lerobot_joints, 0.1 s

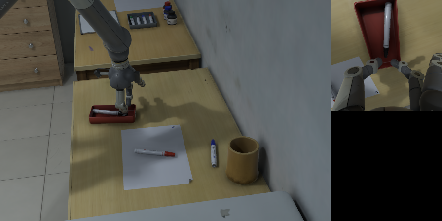R joints -29 49 1 99 -1 31 -53, 559 309 55, 4 11 -99, 37 92 12, 22, tips 0 -24 176, 30 121 161, 0 21 178, -30 123 158. Torso joints 765. Camera 519 -1202 956, 10 84 -53, 99 -15 -4
{"j1.pos": -28.9, "j2.pos": 49.4, "j3.pos": 1.2, "j4.pos": 98.6, "j5.pos": -0.8, "j6.pos": 31.4, "j7.pos": -53.0, "grip.pos": 14, "thumb_x.pos": 0.0, "thumb_y.pos": -24.2, "thumb_z.pos": 175.9, "index_x.pos": 30.3, "index_y.pos": 120.7, "index_z.pos": 160.6, "middle_x.pos": 0.0, "middle_y.pos": 20.9, "middle_z.pos": 177.6, "ring_x.pos": -30.3, "ring_y.pos": 123.3, "ring_z.pos": 158.3, "t1.pos": 764.6}

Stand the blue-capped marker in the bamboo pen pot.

{"j1.pos": -27.6, "j2.pos": 47.4, "j3.pos": 1.3, "j4.pos": 98.1, "j5.pos": -2.0, "j6.pos": 34.4, "j7.pos": -54.5, "grip.pos": 14, "thumb_x.pos": 0.0, "thumb_y.pos": -23.7, "thumb_z.pos": 175.8, "index_x.pos": 30.3, "index_y.pos": 124.1, "index_z.pos": 157.0, "middle_x.pos": 0.0, "middle_y.pos": 20.9, "middle_z.pos": 177.7, "ring_x.pos": -30.3, "ring_y.pos": 124.8, "ring_z.pos": 157.1, "t1.pos": 764.6}
